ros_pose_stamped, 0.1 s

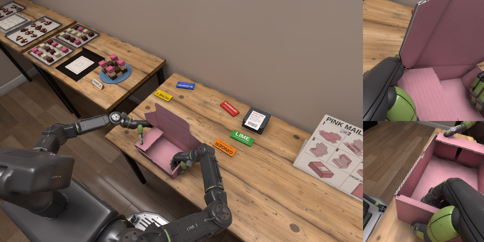R 411 -67 825, -46 5 -89, 8 100 1, 19, tips 19 30 124, 21 62 124, 4 64 124, -12 67 120, -28 64 109. L 495 144 872, -24 -83 -51, -97 21 12, 96, tips 16 27 115, 22 -119 115, 4 -120 117, -13 -121 113, -29 -117 92. Base. Camera 97 -395 1842, 47 38 -80, 55 -83 -8
right_pose: {position: {x: 0.4113, y: -0.0672, z: 0.8251}, orientation: {x: -0.040, y: -0.971, z: -0.014, w: 0.237}}
right_gripper: {position: 0.0186}
right_thumb: {thumb_x: 0.0187, thumb_y: 0.0296, thumb_z: 0.1239}
right_index: {index_x: 0.0208, index_y: 0.0622, index_z: 0.1242}
right_middle: {middle_x: 0.0042, middle_y: 0.0642, middle_z: 0.1243}
right_ring: {ring_x: -0.0118, ring_y: 0.0666, ring_z: 0.1205}
right_little: {little_x: -0.0281, little_y: 0.0641, little_z: 0.1086}
left_pose: {position: {x: 0.4951, y: 0.1442, z: 0.8718}, orientation: {x: 0.566, y: -0.657, z: 0.270, w: 0.418}}
left_gripper: {position: 0.0960}
left_thumb: {thumb_x: 0.0158, thumb_y: 0.0266, thumb_z: 0.1149}
left_index: {index_x: 0.0215, index_y: -0.1194, index_z: 0.1152}
left_middle: {middle_x: 0.0042, middle_y: -0.1200, middle_z: 0.1166}
left_ring: {ring_x: -0.0129, ring_y: -0.1207, ring_z: 0.1126}
left_little: {little_x: -0.0286, little_y: -0.1171, little_z: 0.0923}
base: {forward: 0.0000, left: 0.0000, turn_left: 0.000}

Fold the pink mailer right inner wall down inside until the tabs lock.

right_pose: {position: {x: 0.4069, y: -0.0706, z: 0.8177}, orientation: {x: -0.062, y: -0.962, z: 0.020, w: 0.267}}
right_gripper: {position: 0.0025}
right_thumb: {thumb_x: 0.0207, thumb_y: 0.0676, thumb_z: 0.1059}
right_index: {index_x: 0.0198, index_y: 0.0442, index_z: 0.1182}
right_middle: {middle_x: 0.0042, middle_y: 0.0542, middle_z: 0.1213}
right_ring: {ring_x: -0.0120, ring_y: 0.0634, ring_z: 0.1206}
right_little: {little_x: -0.0272, little_y: 0.0632, little_z: 0.1086}
left_pose: {position: {x: 0.4954, y: 0.1445, z: 0.8664}, orientation: {x: 0.565, y: -0.662, z: 0.274, w: 0.409}}
left_thumb: {thumb_x: 0.0053, thumb_y: 0.0241, thumb_z: 0.1155}
left_index: {index_x: 0.0210, index_y: -0.1184, index_z: 0.1156}
left_middle: {middle_x: 0.0036, middle_y: -0.1197, middle_z: 0.1165}
left_ring: {ring_x: -0.0128, ring_y: -0.1202, ring_z: 0.1131}
left_little: {little_x: -0.0287, little_y: -0.1172, little_z: 0.0922}
